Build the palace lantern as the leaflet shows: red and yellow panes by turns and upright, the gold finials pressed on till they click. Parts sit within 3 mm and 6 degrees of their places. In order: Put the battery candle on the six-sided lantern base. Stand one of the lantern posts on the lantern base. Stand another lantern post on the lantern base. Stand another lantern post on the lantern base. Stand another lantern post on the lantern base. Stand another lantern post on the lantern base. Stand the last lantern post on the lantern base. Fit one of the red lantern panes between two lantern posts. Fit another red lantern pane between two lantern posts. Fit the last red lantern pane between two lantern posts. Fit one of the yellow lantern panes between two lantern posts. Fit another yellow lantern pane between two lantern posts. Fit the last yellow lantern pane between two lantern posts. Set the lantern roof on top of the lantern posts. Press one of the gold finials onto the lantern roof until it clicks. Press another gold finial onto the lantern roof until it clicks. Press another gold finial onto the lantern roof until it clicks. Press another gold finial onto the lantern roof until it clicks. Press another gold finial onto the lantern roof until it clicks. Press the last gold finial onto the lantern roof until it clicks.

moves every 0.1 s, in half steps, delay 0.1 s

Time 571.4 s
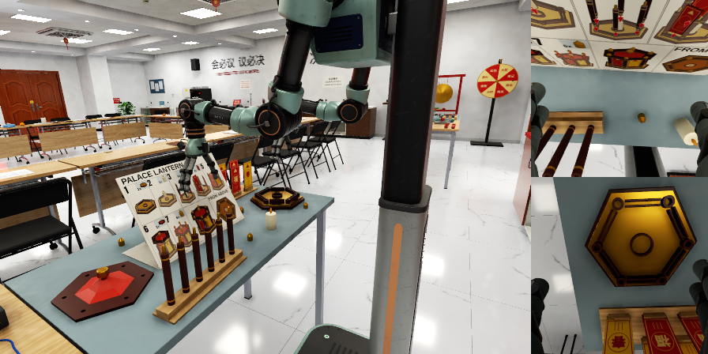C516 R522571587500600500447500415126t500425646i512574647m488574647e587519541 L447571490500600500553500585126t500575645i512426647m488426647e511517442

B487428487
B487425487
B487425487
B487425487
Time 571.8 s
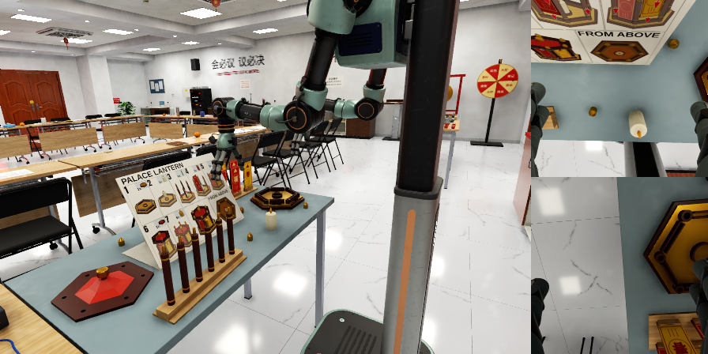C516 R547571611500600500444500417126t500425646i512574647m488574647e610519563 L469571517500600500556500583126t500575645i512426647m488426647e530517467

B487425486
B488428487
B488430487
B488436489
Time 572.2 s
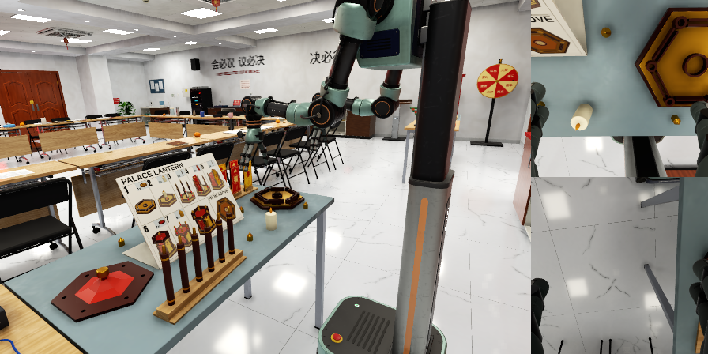C516 R574571635500600500440500420126t500425646i512574647m488574647e635519584 L492571544500600500560500580126t500575645i512426647m488426647e551517491

B489440489
B491445490
B492450491
B493457493
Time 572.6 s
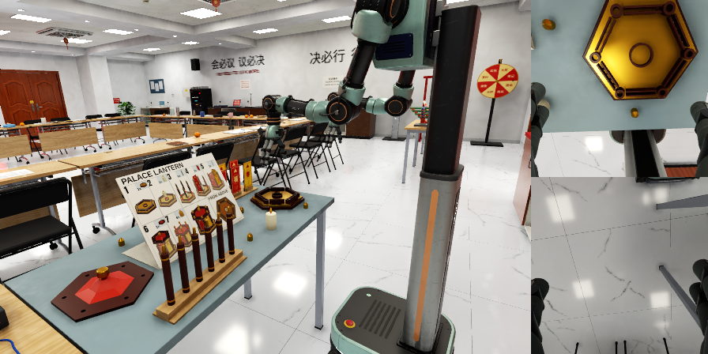C516 R596571653500600500438500422126t500425646i512574647m488574647e656520601 L511571565500600500562500578126t500575645i512426647m488426647e570517511

B493463494
B495471495
B497479496
B498487497
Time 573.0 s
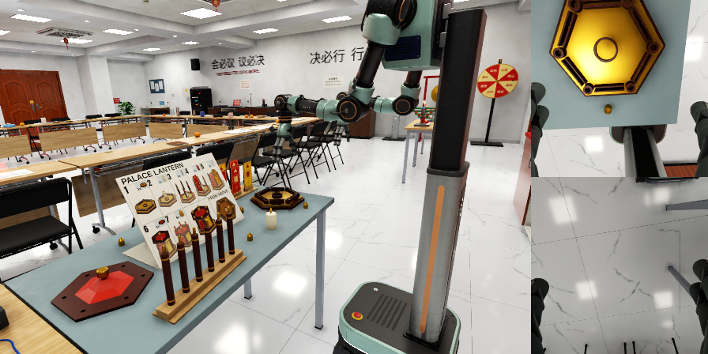C516 R609571664500600500437499423126t500425646i512574647m488574647e669519611 L523571577500600500563501577126t500575645i512426647m488426647e581517523

hold
hold
hold
hold
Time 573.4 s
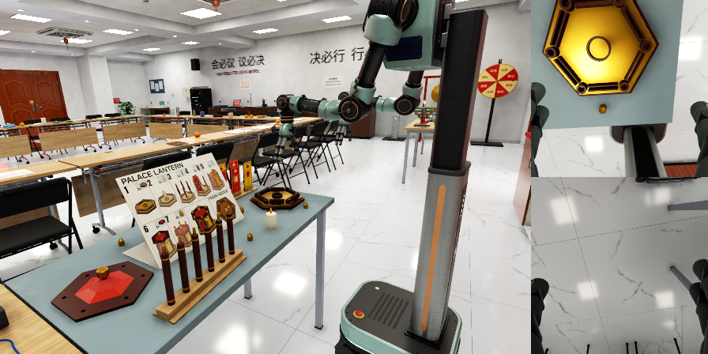C516 R611571665500600500436500423126t500425646i512574647m488574647e672520613 L524571578500600500564500577126t500575645i512426647m488426647e584517525

hold
hold
hold
hold
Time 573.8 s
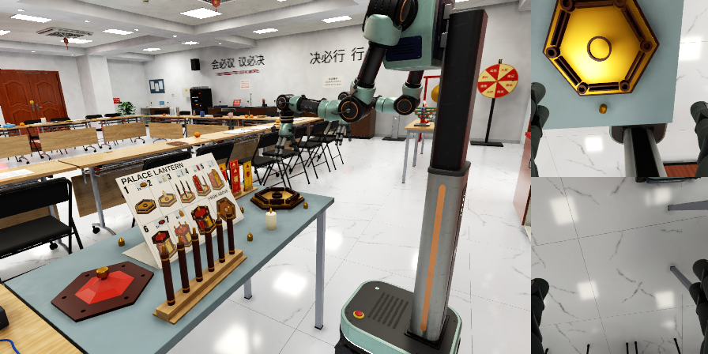C516 R611571665500600500436500423126t500425646i512574647m488574647e672519613 L524571578500600500564500577126t500575645i512426647m488426647e584517525

hold
hold
R501504498 L501504498
R501518498e497518501 L501518498e497518501
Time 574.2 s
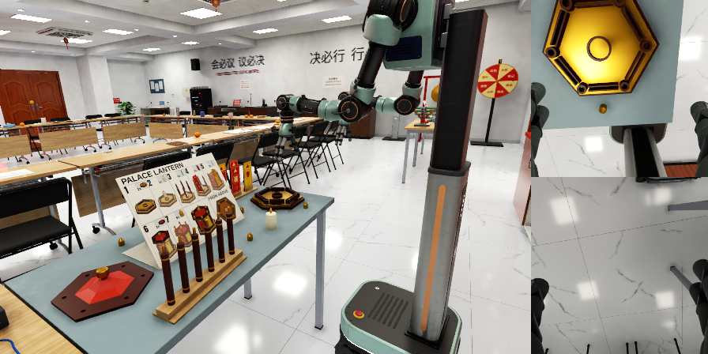C516 R611571665500600500436500423126t500425646i512574647m488574647e672519613 L524571578500600500564500577126t500575645i512426647m488426647e584517525

R501534498e497536501 L501534498e497536501
R501544498e497546501 L501544496e497546501
R501542498e497544501 L501542498e497544501
R501532498e499540502 L501532498e499538502
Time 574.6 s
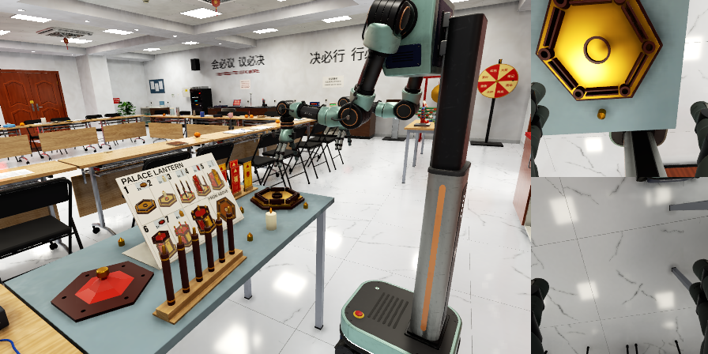C516 R611579665500600500436500423126t500425646i512574647m488574647e672525613 L524579578500600500564500577126t500575645i512426647m488426647e584523525

R501514496e499522502 L501516498e499522502
hold
hold
hold
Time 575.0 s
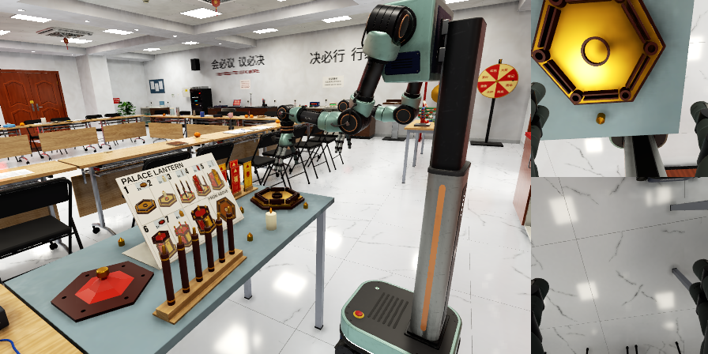C516 R611582665500600500436500423126t500425646i512574647m488574647e672531614 L524582578500600500564500577126t500575645i512426647m488426647e584528525

hold
L492504476t500497500i500504500m500504500
L485512451t500488500i500512500m500512500
L474520423t500488500i500512500m500512500
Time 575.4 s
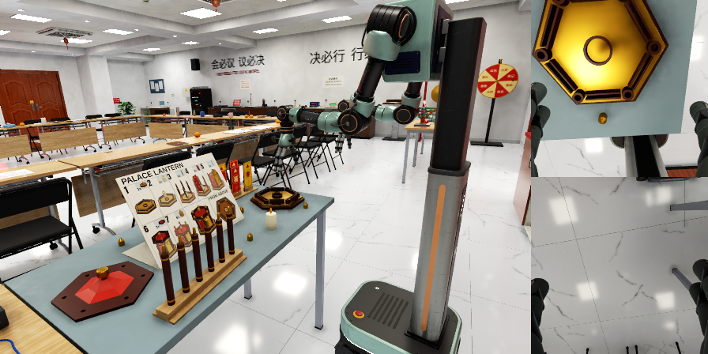C516 R611582665500600500436500423126t500425646i512574647m488574647e672530613 L523583576500600500564500577126t500573646i512429647m488429647e584528524

L468524406t500490500i500511500m500511500
L466524394t500493500i500511500m500511500
R501498498 L467526393t500494500i500511500m500511500
L468524395t500494500i500511500m500511500
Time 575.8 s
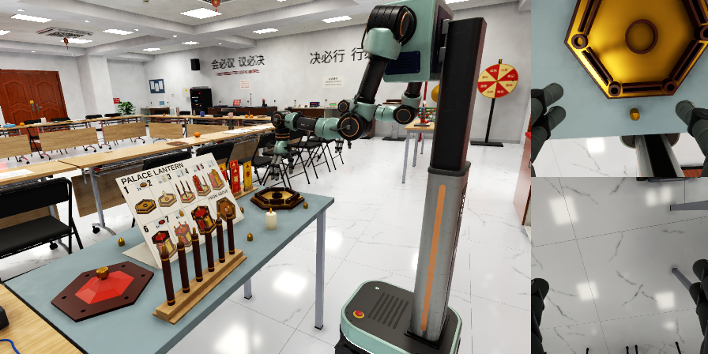C516 R611582664500600500436500423126t500425646i512574647m488574647e672530613 L517588557500600500564500577099t500560646i512444647m488444647e580532509

L468522395t500494500i500511500m500511500
L470522394t500493500i500511500m500511500
L470520394497500501500t500492500i500510500m500510500
L472518395t500491500i500505500m500505500
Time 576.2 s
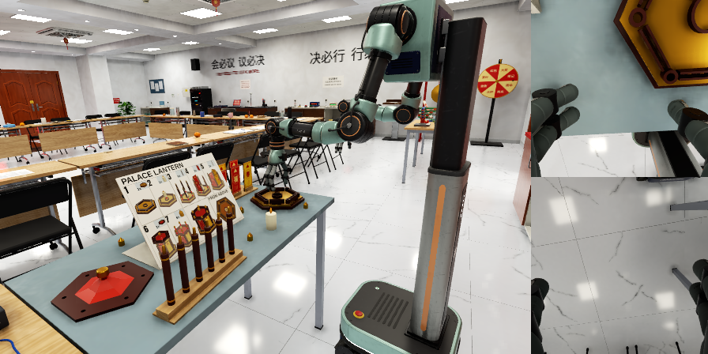C516 R611582665500600500436500423126t500425646i512574647m488574647e672530614 L511593536500600500564500577079t500552646i512457647m488457647e574531489

L472518395t500491500i500504500m500504500
L475520394t500491500
L478518403499500502500t500499499i500505499m500505499
L484514421t500483497i500516497m500516497
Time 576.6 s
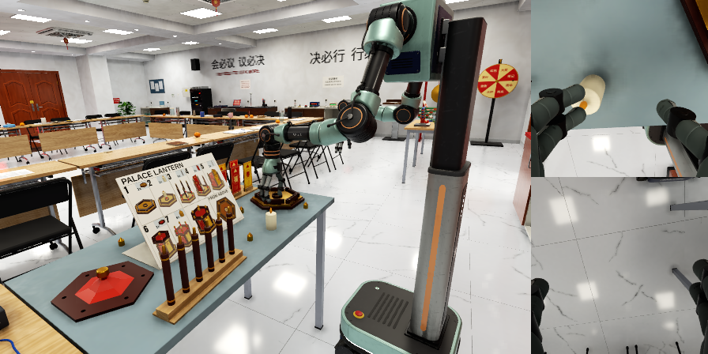C516 R611582664500600500436500423126t500425646i512574647m488574647e672530614 L505597514500600499564501577064t500542646i512461647m488461647e570526471

L488510442t500497500i500502500m500502500
L496502473t500499500i500496500m500496500
Li500492501m500492501
L502498501
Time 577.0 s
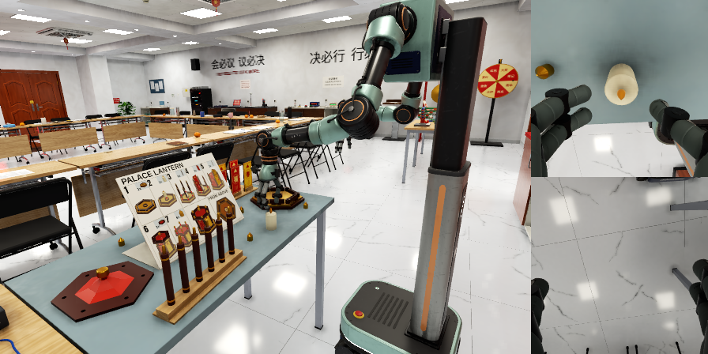C516 R611582664500600500436500423126t500425646i512574647m488574647e672530614 L503599504499600499564502577055t500537645i512465646m488465646e568521462

hold
L502504501t500496500i500504500m500504500
L504526501t500495500i500505500m500505500
L504552501t500495500
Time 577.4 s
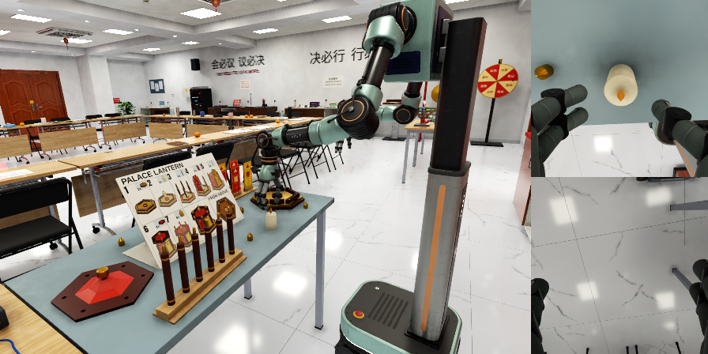C516 R611582664500600500436500423126t500425646i512574647m488574647e672530614 L503600504499600498564502577056t500537645i512464646m488464646e568521462

L504558501t500499500i500501500m500501500
L504548501t500489498i500508499m500508499
L502524501t500498500i500502500m500502500
Lt500488498i500510499m500510499
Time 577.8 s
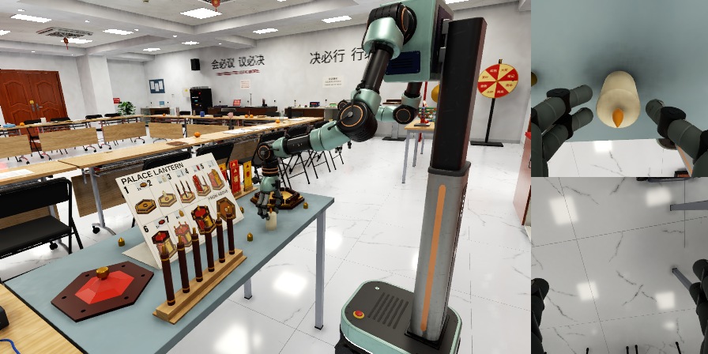C516 R611582664500600500436500423126t500425646i512574647m488574647e672530614 L503611505499600498564502577043t500530645i512470646m488470646e569525468

L503498499t500503501i500498501m500498501
hold
Lt500506501
Li500498500m500498500
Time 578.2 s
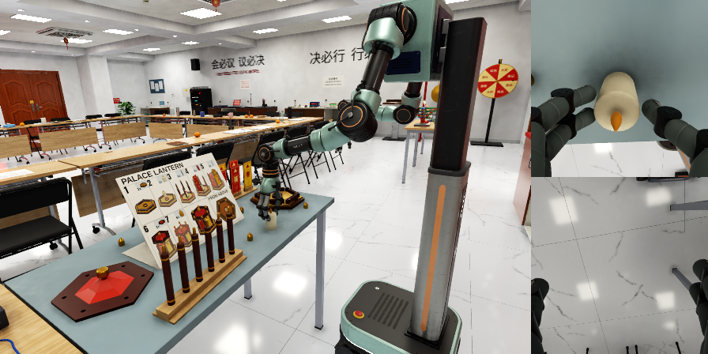C516 R611582664500600500436500423126t500425646i512574647m488574647e672530614 L503611505499600498564502577043t500530645i512470647m488470647e569525469

hold
L503496499
hold
hold
hold
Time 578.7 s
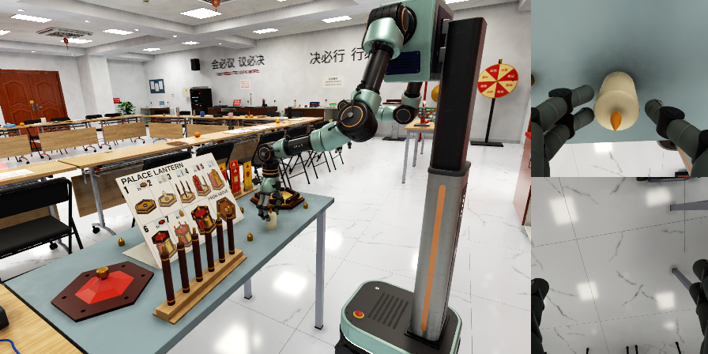C516 R611582664500600500436500423126t500425646i512574647m488574647e672530614 L504611505499600498564502577046t500532645i512469647m488469647e569525468

L501500498t500495500i500505500m500505500
L500502500
Li500505500m500505500
Lt500495500i500505500m500505500
Lt500493499i500505499m500505499
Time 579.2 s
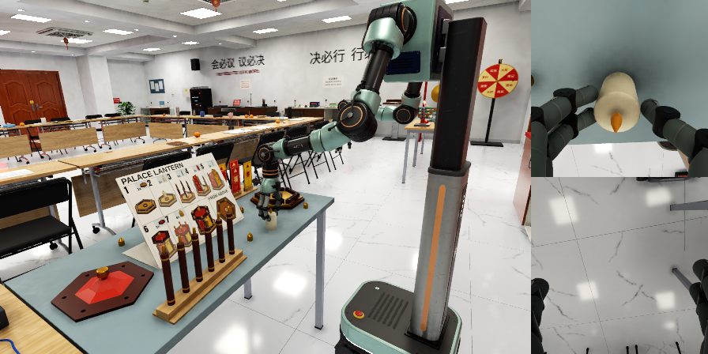C516 R611582664500600500436500423126t500425646i512574647m488574647e672530614 L503611505499600498564502577037t500528645i512473647m488473647e569525469

L503496499t500483494i500513496m500513496
L503486499t500474489i500520493m500521493
L503474503t500474489i500520493m500521493
L501468524i500521493m500522493
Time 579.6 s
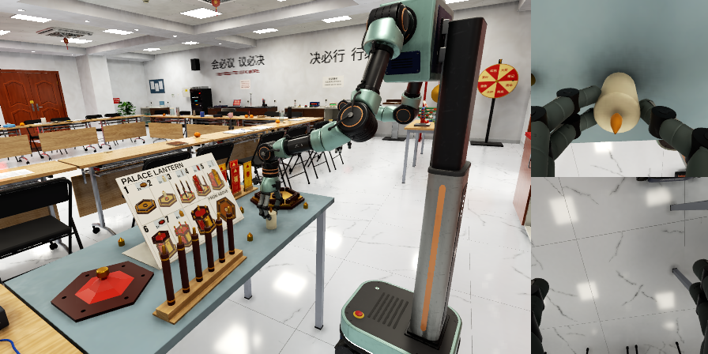C516 R611582664500600500436500423126t500425646i512574647m488574647e672530614 L503611505499600498564502577031t500524645i512476646m488476646e569525468

L503466553t500476490i500520493m500521493
L504466583m500520493
L506466599t500477491i500519494
L508466606i500518494m500519494
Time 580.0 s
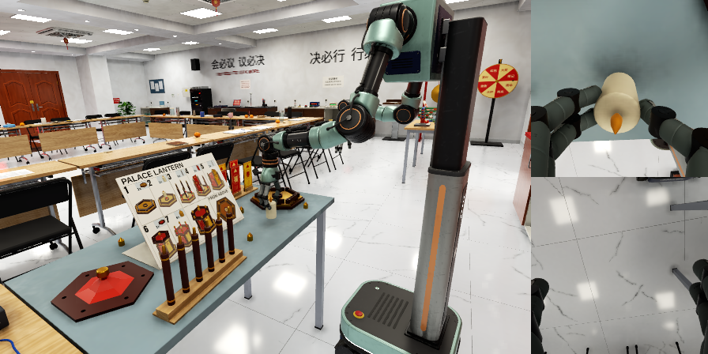C516 R611582664500600500436500423126t500425646i512574647m488574647e672530614 L504604517499600499564502577031t500524645i512477646m488476646e569527473

L510466611501500498500
L511470609t500478491
L514472608t500478492
L517480610502498501500
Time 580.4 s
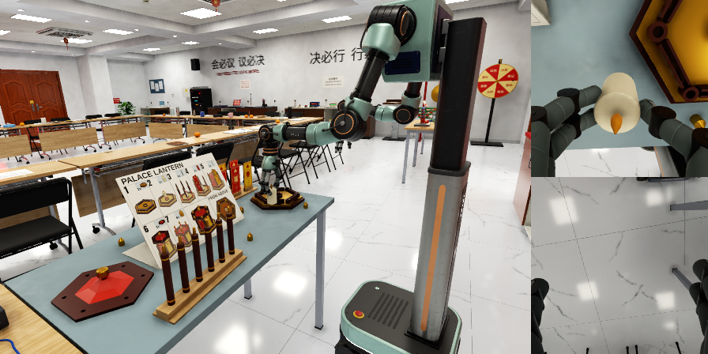C516 R611582664500600500436500423126t500425646i512574647m488574647e672530614 L505597539500600499564501577031t500524645i512476646m488476646e570530491

L520486613m500518494
L523494612
L521498605
L522504588499500502500t500479492i500517495
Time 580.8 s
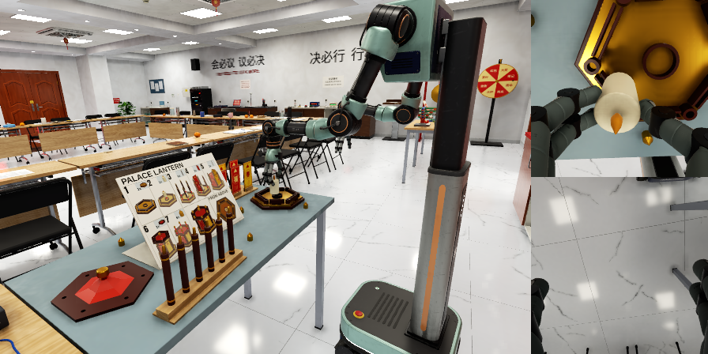C516 R611582665500600500436500423126t500425646i512574647m488574647e672530613 L509595563500600499563501578031t500524645i512477646m488476646e571529511

L519510567
L513516539
L504516517
L502510501
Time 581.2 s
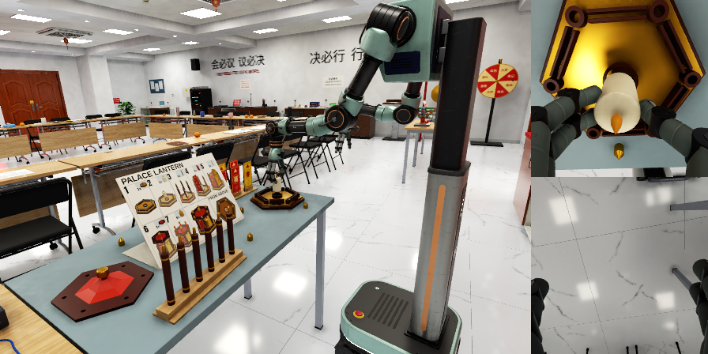C516 R611582665500600500436500423126t500425646i512574647m488574647e672530613 L512598575499600498563502578031t500524645i512477646m488476646e571526523

L501504498502502501500
hold
Lt500480493i500516495m500517495
hold
hold
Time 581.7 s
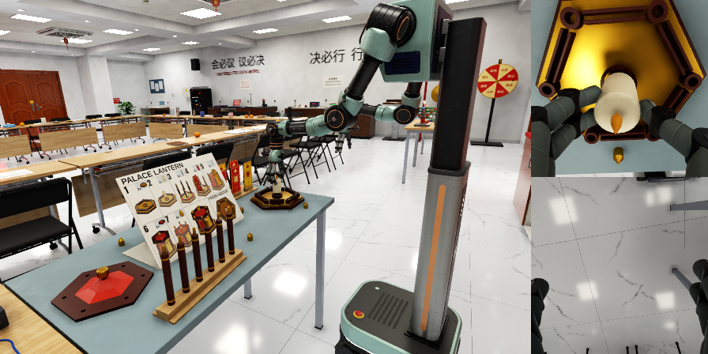C516 R611582665500600500436500423126t500425646i512574647m488574647e672530613 L512599575499600499564502577031t500524645i512477646m488476646e571525524

hold
L500496496
hold
L501498496
hold
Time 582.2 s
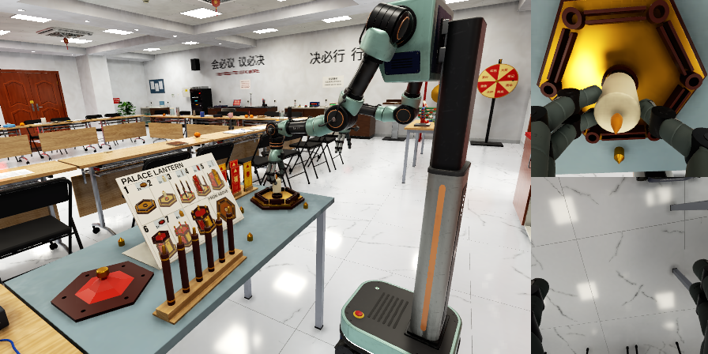C516 R611582665500600500436500423126t500425646i512574647m488574647e672530613 L511599575499600499564501577031t500524645i512477646m488476646e571525524

hold
L502502501496500499500
L502506501494500498500
L502508501t500481493i500515495m500516495
L503510499
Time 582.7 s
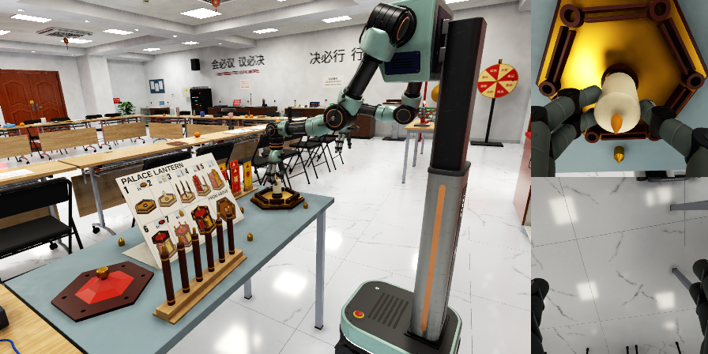C516 R611582665500600500436500423126t500425646i512574647m488574647e672530613 L512600575500600497564503577031t500524645i512477646m488476646e570524525

L503512499
L501514498
L501518498
L501518498
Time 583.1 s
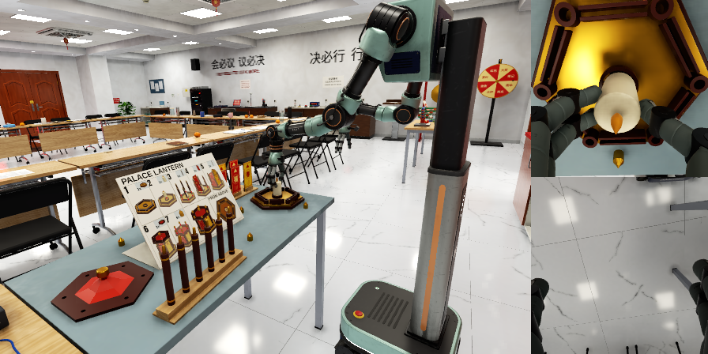C516 R611582665500600500436500423126t500425646i512574647m488574647e672530613 L512603575500600497564503577031t500524645i512477646m488476646e569524526

L501518496
L503516497
hold
Lt500479492i500516495m500518494
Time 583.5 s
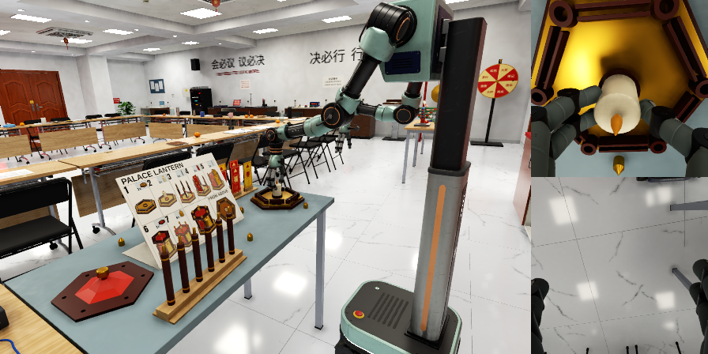C516 R611582664500600500436500423126t500425646i512574647m488574647e672530613 L512606575499600497564503577031t500524645i512477646m488476646e568523526

hold
Lt500478492i500518495m500519494
Lt500484494i500513496m500514496
L503504497t500494499i500505499m500505499
L503502497t500501500i500499500m500499500
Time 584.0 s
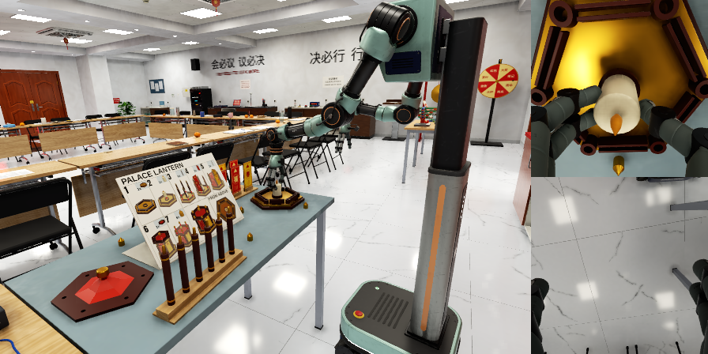C516 R611582664500600500436500423126t500425646i512574647m488574647e672530614 L512606575499600497564503577031t500524645i512476646m488476646e568523526

L503500497t500502500i500498500m500498500
Lt500503500i500497500m500497500
Lt500504500i500496500m500496500
Lt500510500i500489500m500491500
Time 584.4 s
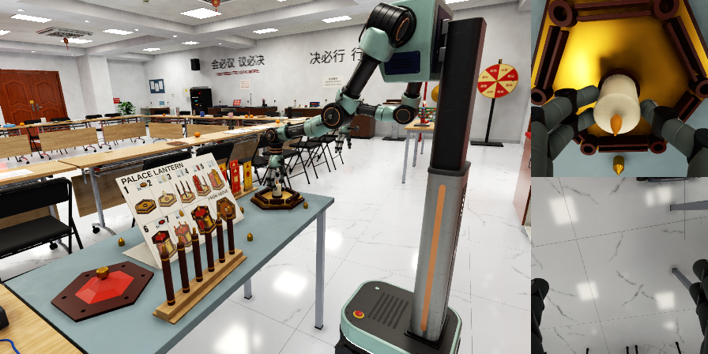C516 R611582665500600500436500423126t500425646i512574647m488574647e672530614 L512606575500600497564503577036t500527645i512474646m488473646e568523526

L501498498i500491500
L501494498
L500474500
L501452498
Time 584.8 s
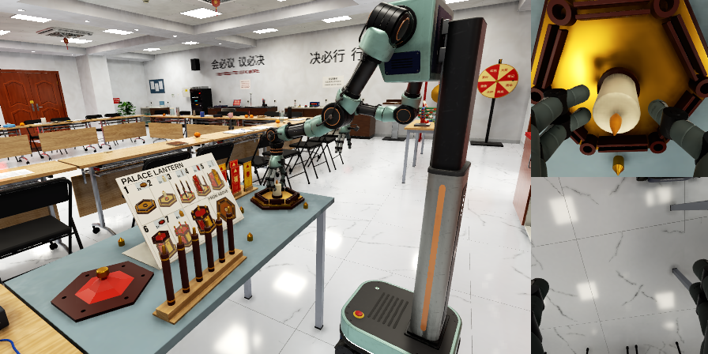C516 R611582665500600500436500423126t500425646i512574647m488574647e672530613 L512606575500600497564503577053t500536645i512465646m488465646e568523526

L501440498
L501442496
L501462498
L501484498
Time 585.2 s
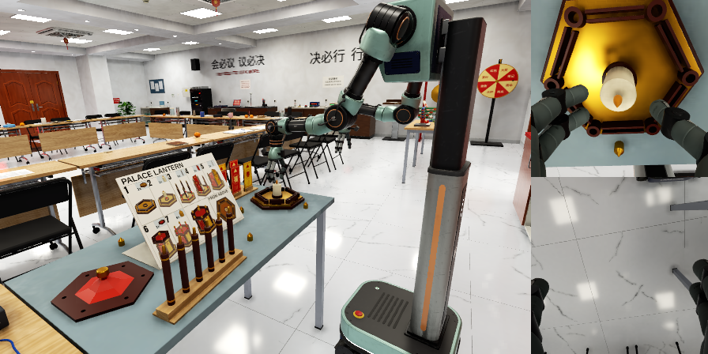C516 R611582665500600500436500423126t500425646i512574647m488574647e672530613 L512595575499600497564503577055t500536645i512464646m488465646e571525524

hold
L501498498
L500496496t500497500i500504500m500504500
L492488477500504500500t500490500i500511500m500510500
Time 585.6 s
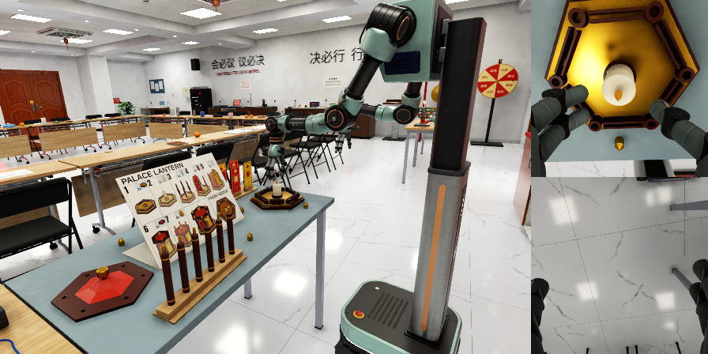C516 R611582665500600500436500423126t500425646i512574647m488574647e672530614 L512594575500600497564503577055t500536645i512464646m488465646e571525524

L481480454500510500500t500493500i500505500m500505500
L470480424501518498500t500499500
L462484399501524498500t500498500i500501500m500501500
L457488389501528498500t500488497i500509498m500510498
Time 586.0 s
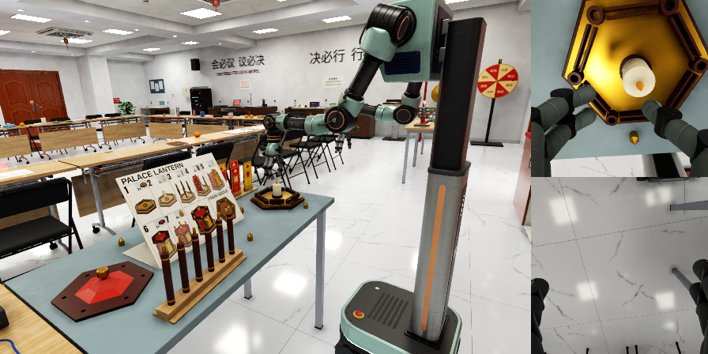C516 R611582665500600500436500423126t500425646i512574647m488574647e672530613 L508591567500600497569503573042t500530645i512470646m488471646e570527518

L456490386502528501500t500498500i500503500m500503500
L459492390502528501500t500495499i500505499m500505499
L461492386500528500500t500486496i500512497m500512497
L461490390500528500500t500498500i500502500m500502500
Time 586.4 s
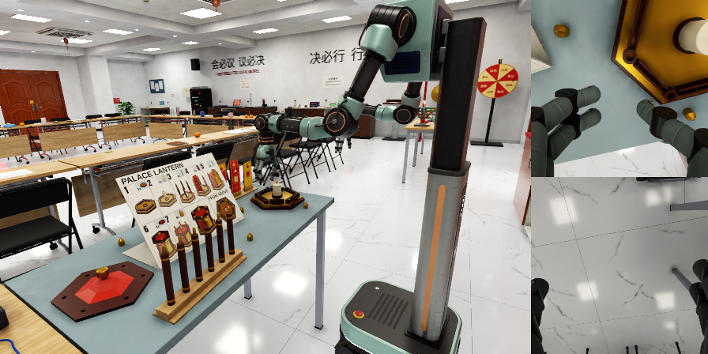C516 R611582664500600500436500423126t500425646i512574647m488574647e672530614 L500589544499600498582502558032t500525644i512475646m488476646e565528499

L462490389499528502500t500505502i500497501m500497501
L463488387501530503500
L463486385500528500500i500496502
L464484387500528500500m500498501
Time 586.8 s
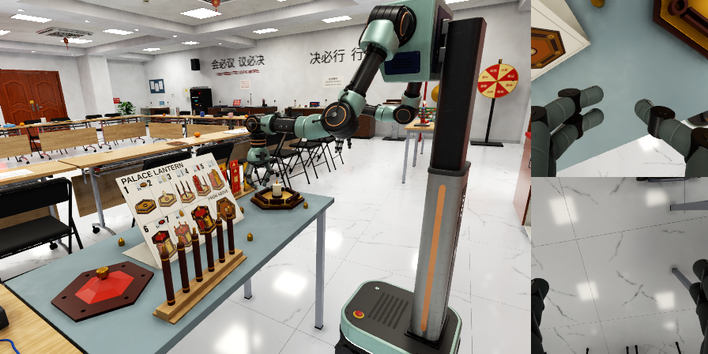C516 R611582664500600500436500423126t500425646i512574647m488574647e672530614 L492587522498600498592503540030t500524645i512477646m488477646e559524479

L466484388500528500500
L468484389501528503500
L470482390501526503500
L471480388500526500500
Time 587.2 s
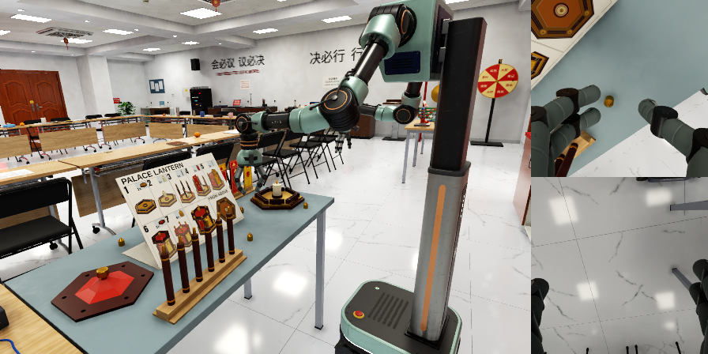C516 R611582664500600500436500423126t500425646i512574647m488574647e672530614 L484584499497600499598503520034t500526645i512475647m488475647e555513461

L471476386500526500500
L473476388501524503500
L475476387501524503500
L477474388500524504500
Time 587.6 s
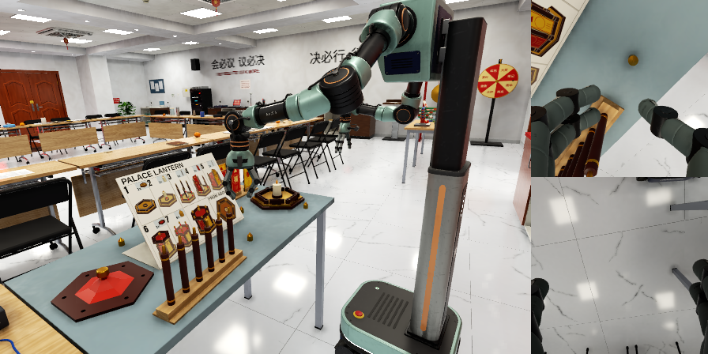C516 R611582664500600500436500423126t500425646i512574647m488574647e672530614 L478580475497600500600503503034t500526645i512475647m488475647e552500447

L481474394500522504500
L486478415499518504500
L490482438499512504500
L497490469499506502500
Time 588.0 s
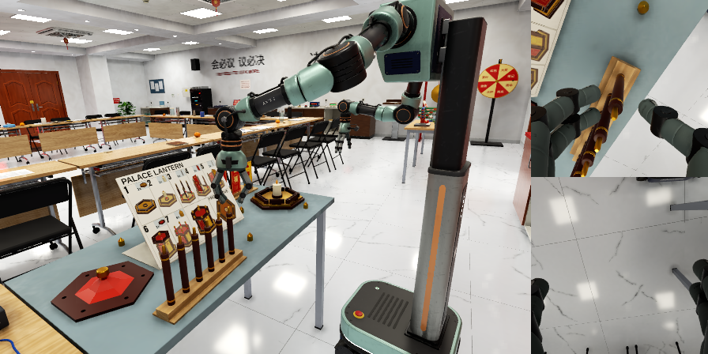C516 R611582664500600500436500423126t500425646i512574647m488574647e672530614 L474576454494600501599506487034t500526645i512475647m488475647e550487439

L500494489
hold
hold
hold
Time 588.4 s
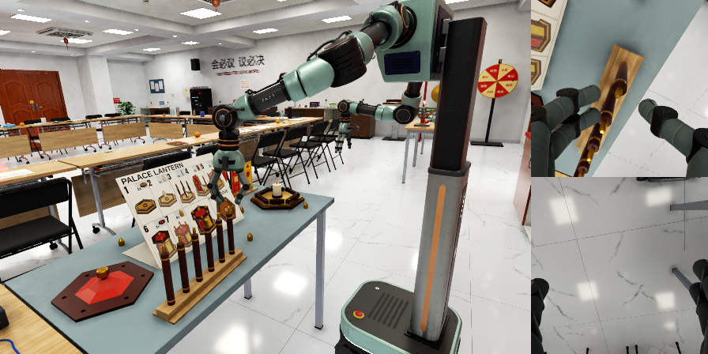C516 R611582664500600500436500423126t500425646i512574647m488574647e672530614 L473575450494600501599507484034t500526645i512475647m488475647e549485438

hold
L506498500
L508498501
L506496502
hold
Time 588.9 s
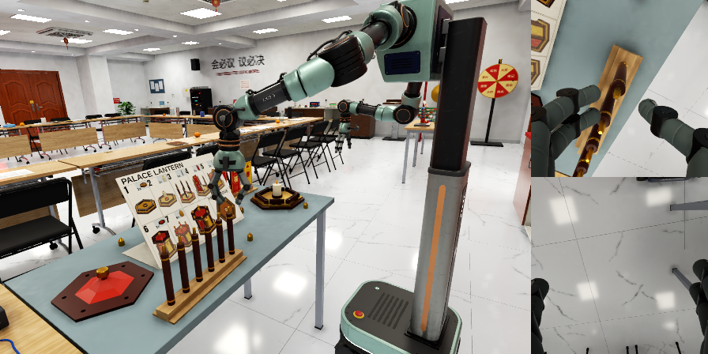C516 R611582664500600500436500423126t500425646i512574647m488574647e672530614 L473575450494600501599506484034t500526645i512475647m488475647e549485438

hold
hold
L501526498t500496500i500506500m500505500
L501554498
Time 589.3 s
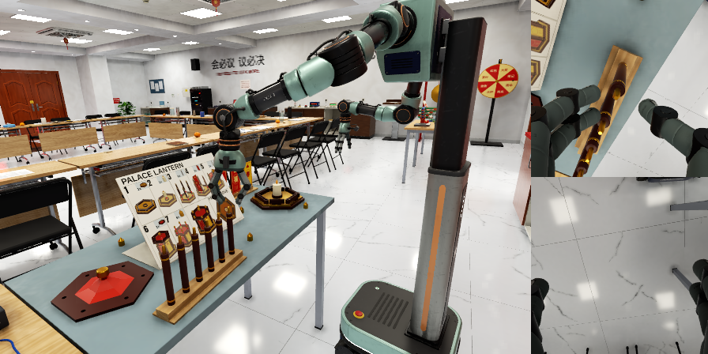C516 R611582664500600500436500423126t500425646i512574647m488574647e672530614 L473575450493600500599507484034t500526645i512475647m488475647e549484438

L501562503t500496500i500506500m500505500
L502546501t500499500i500502500m500501500
L502524501t500492498i500507498m500506498
L504506500t500498501i500501500m500502500
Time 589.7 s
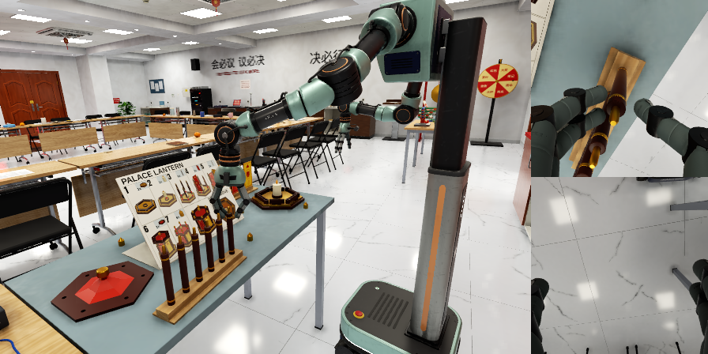C516 R611582664500600500436500423126t500425646i512574647m488574647e672530614 L473587450494600501599506485024t500522645i512481647m488480647e550496445

Lt500493498i500506498m500507498
Lt500501501i500498501m500499501
hold
Lt500503501
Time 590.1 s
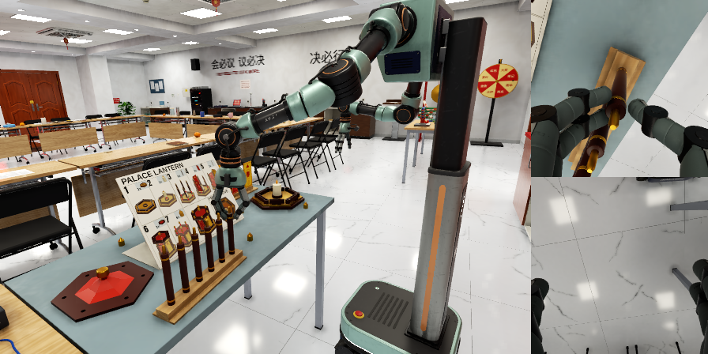C516 R611582664500600500436500423126t500425646i512574647m488574647e672530614 L473587450494600501599506484016t500517645i512484646m488484646e550497446

L500496500i500498500
hold
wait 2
L504498501502500501500t500495500i500505500m500505500
L504500501
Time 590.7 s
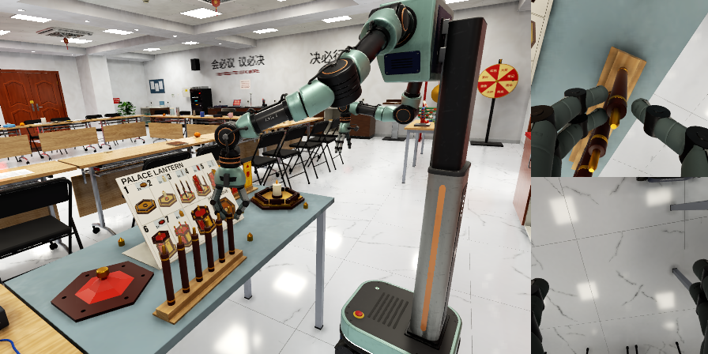C516 R611582664500600500436500423126t500425646i512574647m488574647e672530614 L473587450494600501599506484021t500520645i512482647m488482647e550497446

L502500501t500495500i500505500m500506500
Lt500499500i500501500m500501500
Lt500492497i500506498m500506498
L504494500t500483492i500513494m500513494
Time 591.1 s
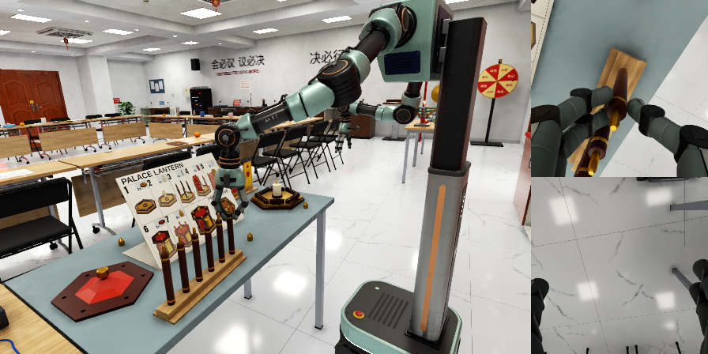C516 R611582664500600500436500423126t500425646i512574647m488574647e672530614 L473587451493600501599507485012t500515645i512486647m488486647e550497446

L503478499t500475486i500520490m500520490
L502462501t500477488i500518492
L503460510i500518492m500519491
L504466523499502497500
